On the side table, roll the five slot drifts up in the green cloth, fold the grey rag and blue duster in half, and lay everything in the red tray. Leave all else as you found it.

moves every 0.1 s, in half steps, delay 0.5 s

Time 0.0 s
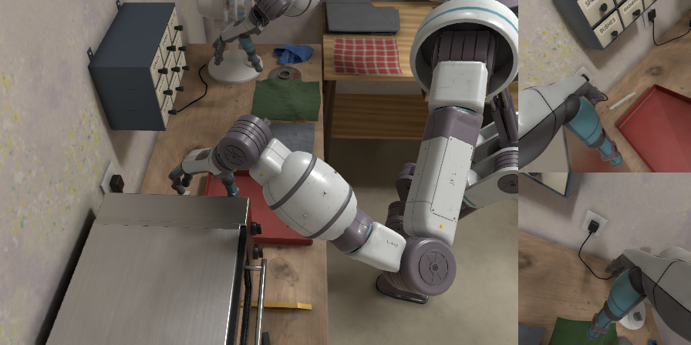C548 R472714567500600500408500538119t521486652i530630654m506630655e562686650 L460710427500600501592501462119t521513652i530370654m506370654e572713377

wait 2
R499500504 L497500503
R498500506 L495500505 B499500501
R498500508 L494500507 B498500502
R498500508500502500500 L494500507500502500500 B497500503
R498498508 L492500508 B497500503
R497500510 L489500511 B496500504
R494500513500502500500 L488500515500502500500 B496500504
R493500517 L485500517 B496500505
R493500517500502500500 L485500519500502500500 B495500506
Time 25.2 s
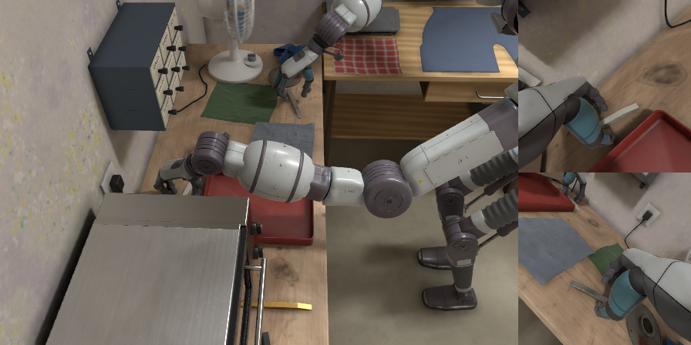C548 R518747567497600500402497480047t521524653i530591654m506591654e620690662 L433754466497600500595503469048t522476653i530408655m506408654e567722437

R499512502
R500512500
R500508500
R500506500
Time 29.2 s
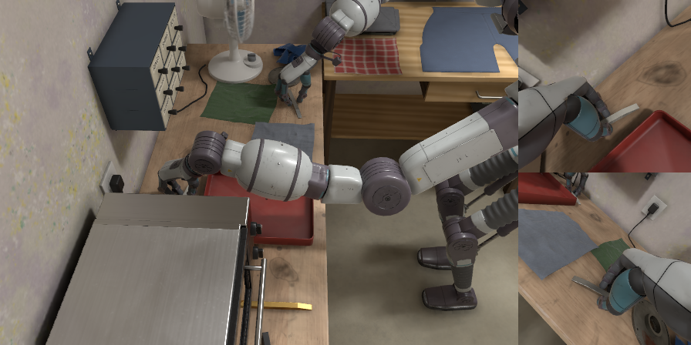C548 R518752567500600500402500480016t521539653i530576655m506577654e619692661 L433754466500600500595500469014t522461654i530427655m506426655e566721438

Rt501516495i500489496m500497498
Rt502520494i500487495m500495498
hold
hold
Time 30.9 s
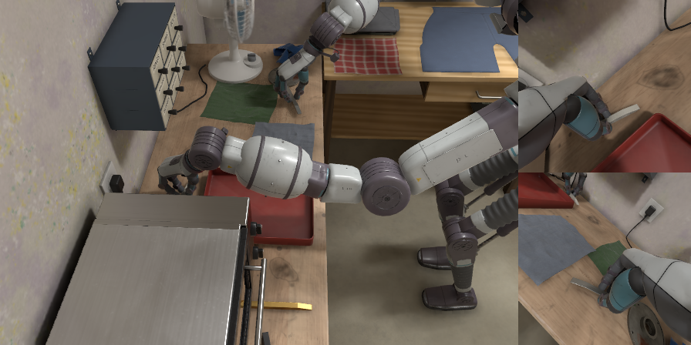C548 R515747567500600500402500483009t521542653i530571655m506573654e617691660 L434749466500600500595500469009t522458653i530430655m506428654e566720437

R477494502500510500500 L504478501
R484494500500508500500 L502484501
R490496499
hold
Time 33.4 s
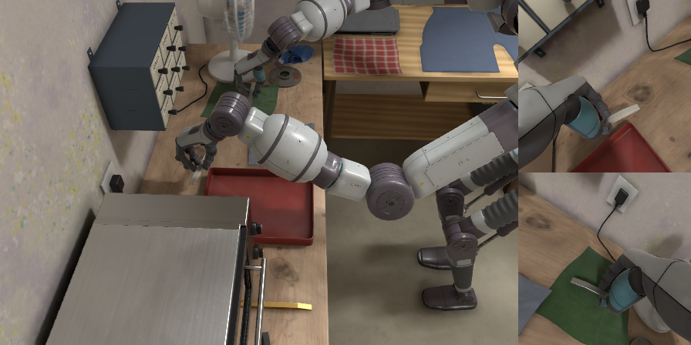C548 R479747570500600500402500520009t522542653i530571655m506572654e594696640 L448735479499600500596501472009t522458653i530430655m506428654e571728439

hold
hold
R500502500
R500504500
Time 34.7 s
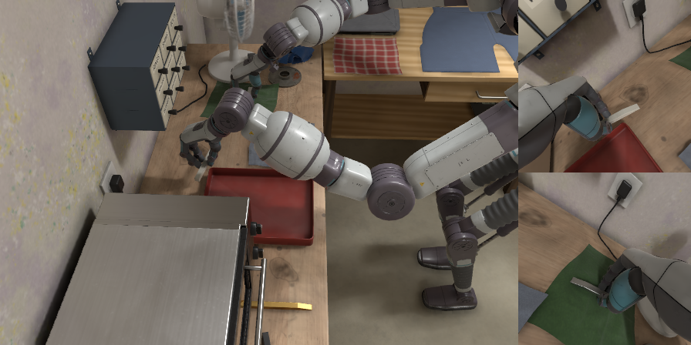C548 R477751570500600500402500521009t522542653i530570655m506572654e593698639 L449734480500600500596500472009t522458653i530430655m507429654e571728440

R500504500e498494501
R500504500t502518494m500495498
R500500500
Re502508499
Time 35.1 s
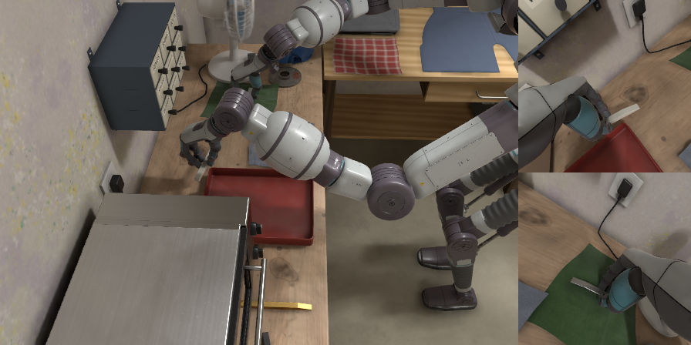C548 R477752570500600500402500521009t522542653i530570655m506572654e593698639 L449734480500600500596500472009t522458653i530430655m507429654e571728440

hold
hold
hold
hold
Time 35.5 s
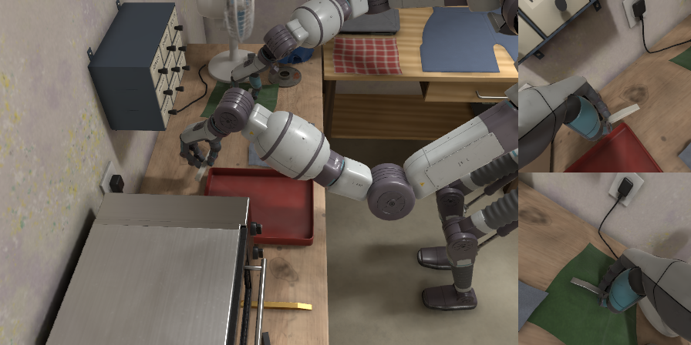C548 R477752570500600500402500521008t522542653i530571655m506573654e593697639 L449734480500600500596500472009t522458653i530430655m507429654e571728440

Rt502517495i499488496m500496498
Rt501509497i499495498m500500499
R500498500t500497499i499506499m500507500
Rt500491500i500512500m500510501
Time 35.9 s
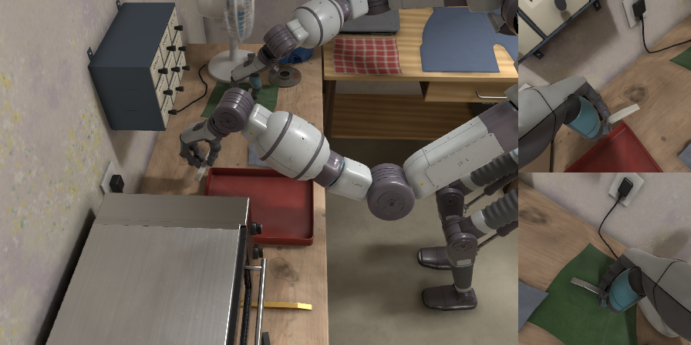C548 R477752570500600500402500521009t522542653i530571655m506573654e593698639 L449734480500600500596500472009t522458653i530430655m507429654e571728440

Rt500490501i500512500m499509501
hold
Rt500497500i500502500m500501500
hold
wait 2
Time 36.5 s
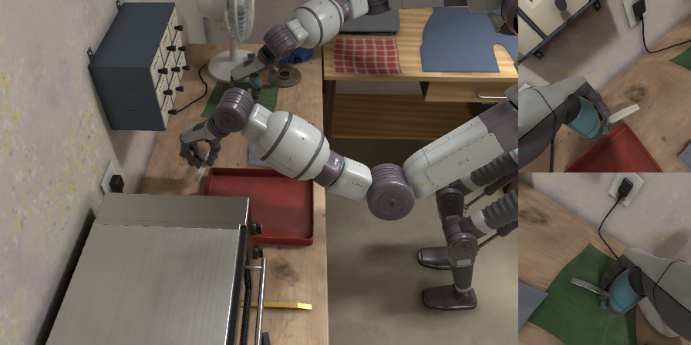C548 R477752570500600500402500521026t521535653i530581655m506582655e593698639 L449734480500600500596500472009t522458653i530430655m507429654e571728440

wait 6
R500490500t500498500i500502500m500503500 L504500507e501498496
R502476501t500494500i500506500m500506500 L508500517e501498490
R504460501t500492500i500508500m500508500 L513500528500498500500e502498486
R508452502 L517500536e503502497
R522444510500494500500 L522498548500498500500e505508512
R543448524500488500500 L526500557e502506507
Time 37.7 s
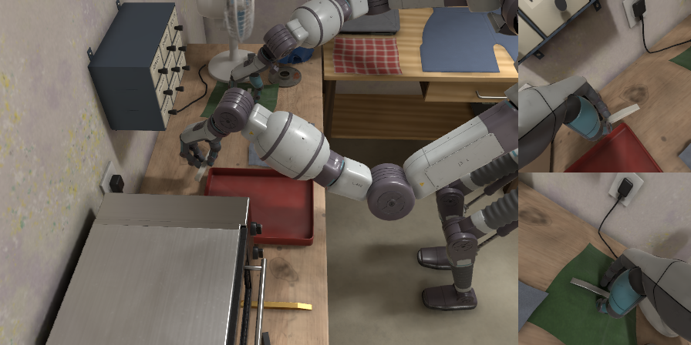C548 R477752570500600500402500521030t521532653i530583655m506583655e593698639 L449734480500600500596500472009t522458653i530430655m507429654e571728440

R560460537500484500500 L527502561500498500500e499500498
R566468541500480500500 L525498559500498500500e499500504
R569476542501480498500 L525500559500498500500e499502512
R569480542499480498500 L525504561501498498500e495496503
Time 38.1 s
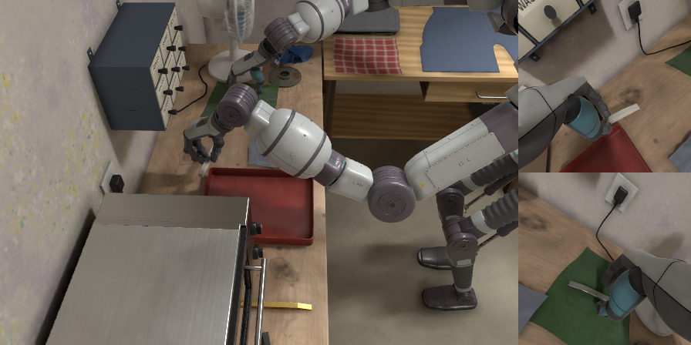C548 R478744571500600500402500521045t521525653i530591655m506591655e593695640 L452734486500600500596500473009t522458653i530430655m507429654e572728438

R569482544499478498500 L523504560501498498500e495494505
R568484546499478498500 L522504558500498500500e493490504
R565486551499478498500 L521504562500498500500e491488504
R561488556499478498500 L519504559e491490510
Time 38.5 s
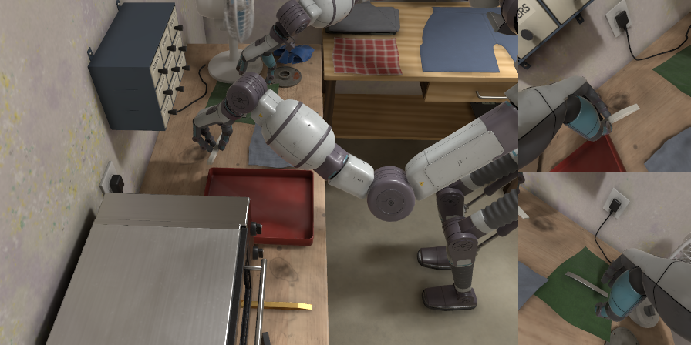C548 R491735578499600501400499508047t521524653i530592655m506592655e606689654 L458734499500600500597500475009t522458653i530430655m507429654e572729440

R558494559499478498500 L521504562502498499500e488486507
R555496563498478499500 L521504562e487486509
R555498565498478499500 L519504559500498500500e492492521
R553496564499480498500 L519506559500498500500
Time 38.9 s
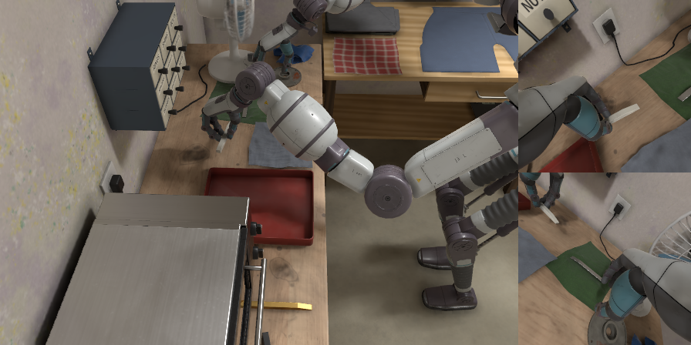C548 R505731587500600501400500492047t521524653i530592655m506592655e622682665 L463735512500600499597500476009t522458653i530430655m507429654e570727440

R546498558499482498500 L517504552
R539500548500484500500 L515504543
R528500535500488500500 L510502532
R521498522501492498500 L506502522
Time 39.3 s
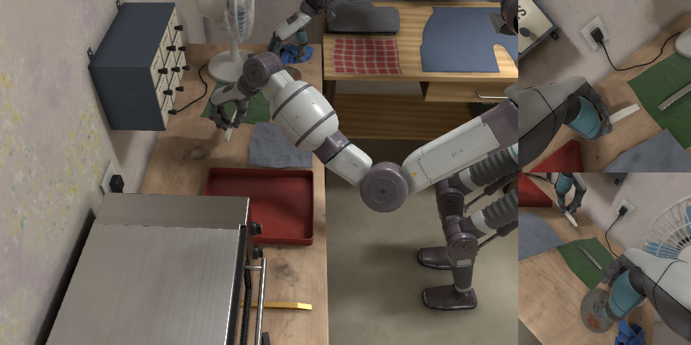C548 R517730599499600500403499476047t521524653i530592655m506592655e639675673 L467736525500600500597500478009t522458653i530430655m507429654e568725444

R511500511499496498500 L503502511500498500500
R503500505
R499500502500500500500
Lt504481495
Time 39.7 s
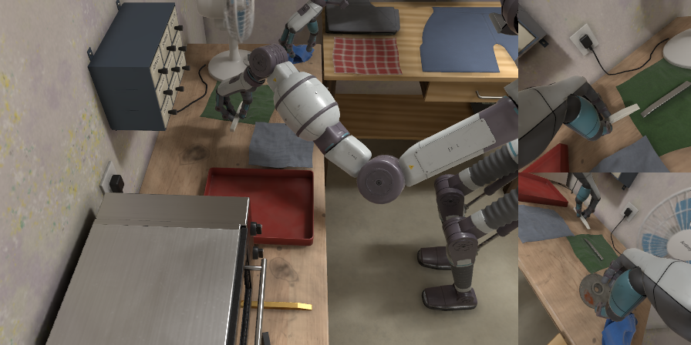C548 R527729610499600501407499464047t521524653i530592655m506592655e651669677 L471736535500600500598500479009t522458653i530430655m507429654e568726450

L500500500
L500502506
L500502516
L498504529500498500500
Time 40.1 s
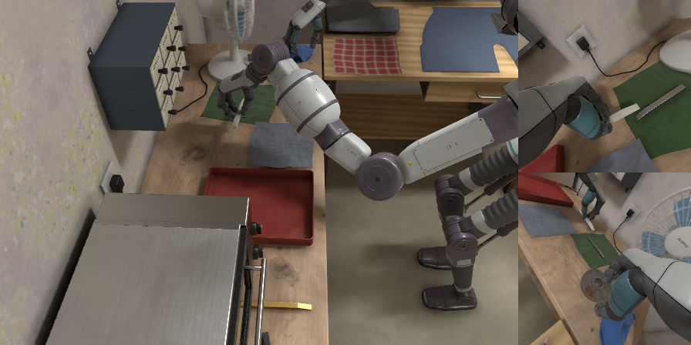C548 R529729613500600500408500461047t521524653i530592655m506592655e653668678 L472736537500600500598500479009t522458653i530430655m507429654e568726451

L498506537
L500508548500496500500
L498510553499496502500
L499510558499496502500
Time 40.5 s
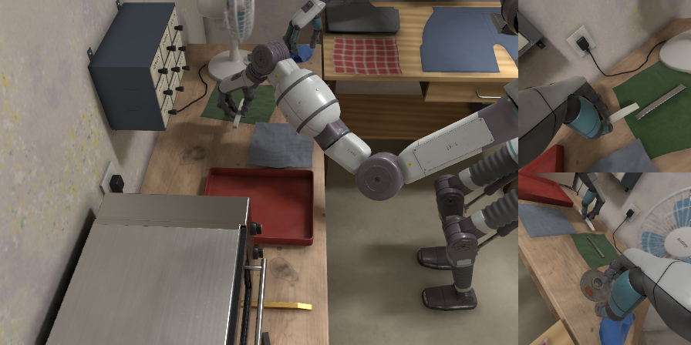C548 R529729612500600500408500462047t521524653i530592655m506592655e653668678 L472737538500600500598500479009t523458654i530430655m507429654e568726452

L499510556499496502500
L499508558500496500500e494486544
L499512558500494500500t502481493e492484544
L498518553e491480533
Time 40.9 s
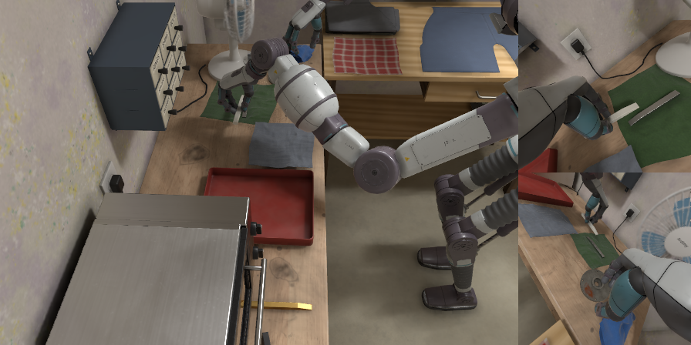C548 R529729612500600500408500462047t521524653i530592655m506592655e653668678 L472738547500600500598500482009t523458654i530430655m507429654e568725460

L499526549500496500500e488476520
L497528534e486476505
L500534523502498501500e488484497
L499528512e495492496
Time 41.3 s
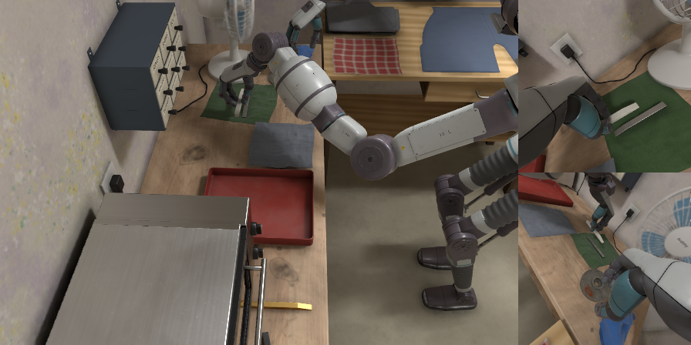C548 R529729613500600500408500462047t521524653i530592655m506592655e653668678 L471740559500600500599500485009t523458654i530430655m507429654e567722470

L500520508
L501510504
hold
hold
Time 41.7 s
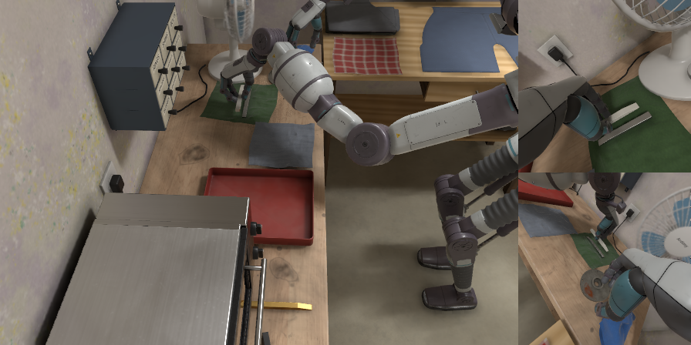C548 R529729613500600500408500462047t521524653i530592655m506592655e653668678 L471746568500600499599500487009t523459653i530430655m507429654e564717473

hold
hold
hold
L502502499500502500500
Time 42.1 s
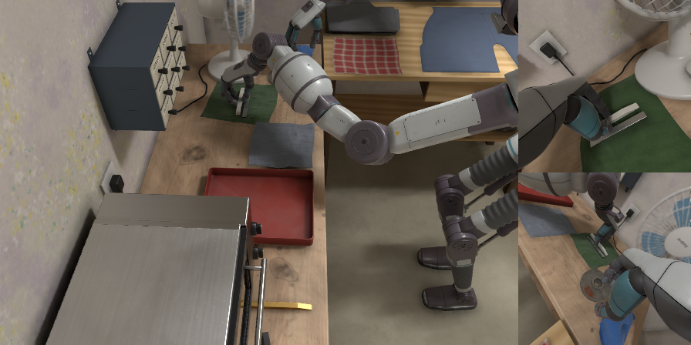C548 R529729613500600500408500462047t521524653i530592655m506592655e653668678 L471750570500600500599500487009t523458653i530430655m507429654e564717473

L504504499
L502506501
L500500500
hold
Lt501481494
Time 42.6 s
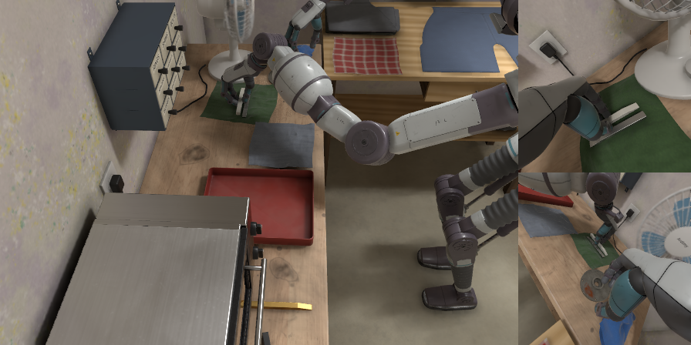C548 R529729613500600500408500462047t521524653i530592655m506592655e653668678 L472750570500600500599500487009t523458653i530430655m507429654e564717472

hold
hold
hold
Lt501488496i500508497m500503498
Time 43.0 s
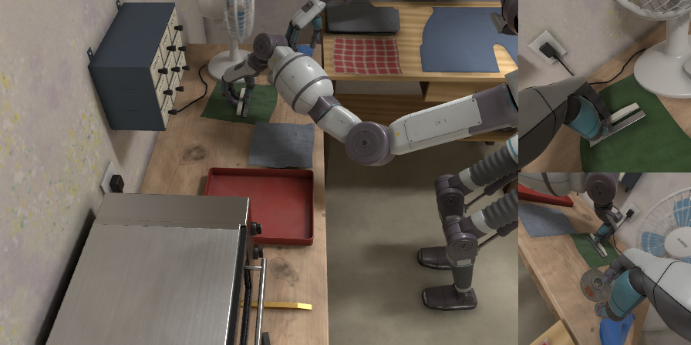C548 R529729613500600500408500462047t521524653i530592655m506592655e653668678 L472750570500600500599500487009t523458653i530430655m507429654e564718472

Lt500497499i500502499m500501499
Lt500501500i500499500m500499500
hold
Lt500501500i500499500m500499500
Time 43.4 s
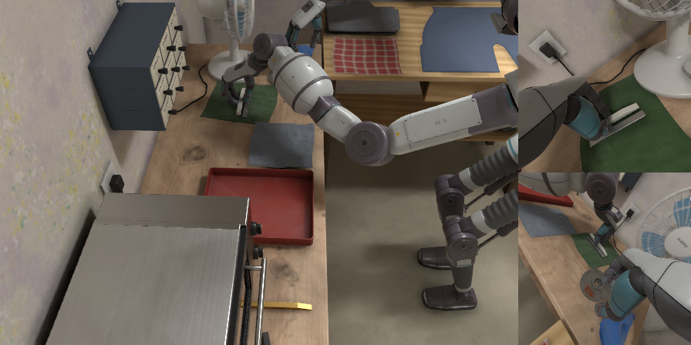C548 R529729613500600500408500462047t521524653i530592655m506592655e653668678 L472750570500600500599500487009t523458653i530430655m507429654e564718472

L500500500i500499500m500499500
Lt500504500i500496500m500496500
Lt500507500i500491500m500492500
Lt499508500m500492501
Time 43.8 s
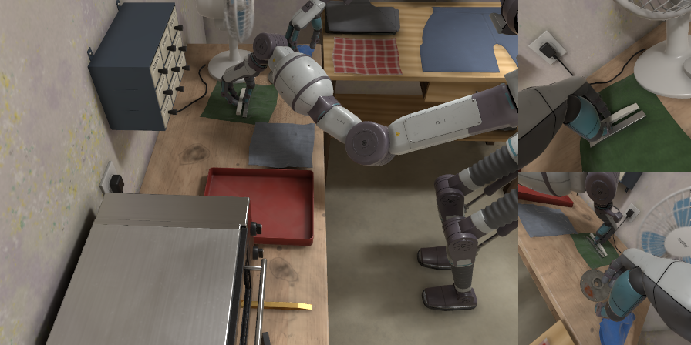C548 R529729613500600500408500462047t521524653i530592655m506592655e653668678 L472750570500600500599500487012t523460654i530428655m507428654e564718472

Lt499504500
Lt499500500m499498500
hold
Lt500498500
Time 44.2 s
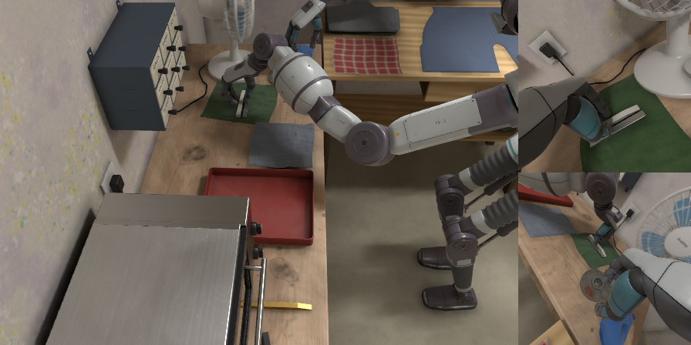C548 R529729613500600500408500462047t521524653i530592655m506592655e653668678 L472750570500600500599500487017t523462653i530425655m507425654e564718472

hold
hold
hold
hold
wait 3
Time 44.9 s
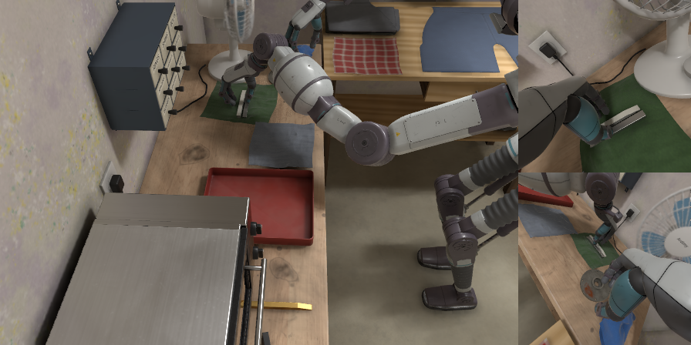C548 R529729613500600500408500462047t521524653i530592655m506592655e653668678 L472750570500600500599500487028t522466653i530418655m506419654e564718472

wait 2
L502484501t500502500i500498500m500498500
L502468499t500505500i500495500m500494500
L506450493498502499500t500508500i500492500m500491500
L512444480498502499500t500508500i500492500m500492500
L527448455
L541464426
L549480410e513528408
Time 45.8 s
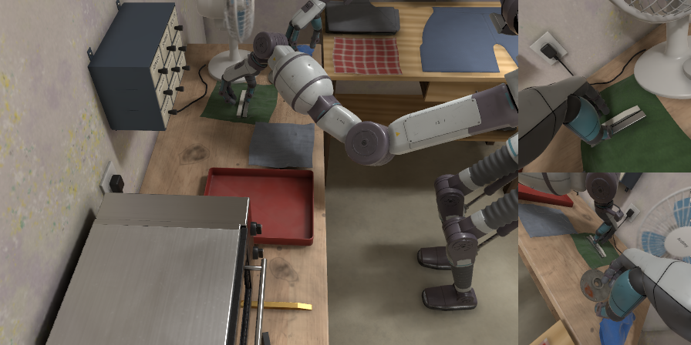C548 R529729613500600500408500462047t521524653i530592655m506592655e653668678 L472746570500600500599500487032t522468654i530416655m506416654e564717472

L551488404
L551492404
L551496404
L550494406
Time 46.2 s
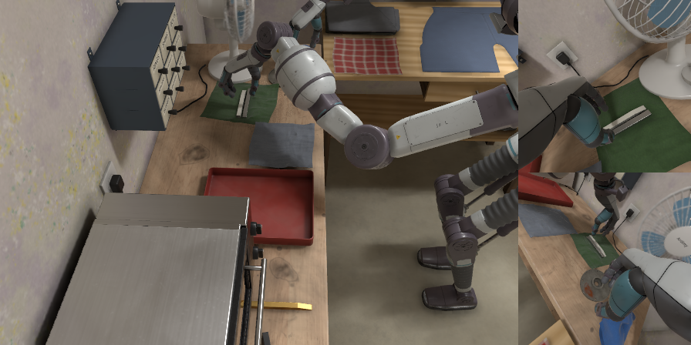C548 R529729613500600500408500462047t521524653i530592655m506592655e653668678 L477736561499600500599501486047t521475653i530408655m505408654e564718463

L551492404e529516410
L551494404e531512409
L550494402e535510410
L549494403
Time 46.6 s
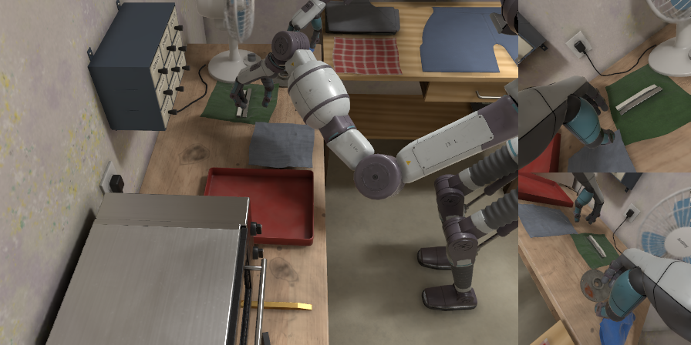C548 R529729612500600500408500462047t521524653i530592655m506592655e653668678 L486734543499600500599501486047t521476653i530408655m505408654e567723448

L545494402
L541494401
L538496398
L537496396e550490408
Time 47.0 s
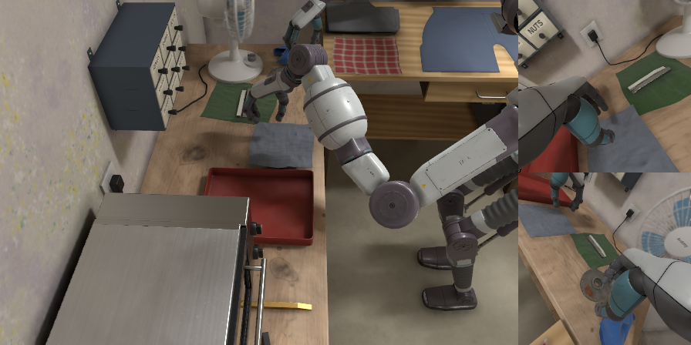C548 R529729612500600500408500462047t521524653i530592655m506592655e653668678 L498732520499600500599501486047t521476653i530408655m505408654e575728424

L533496395
L528496396
L526498395499502498500
L522498396
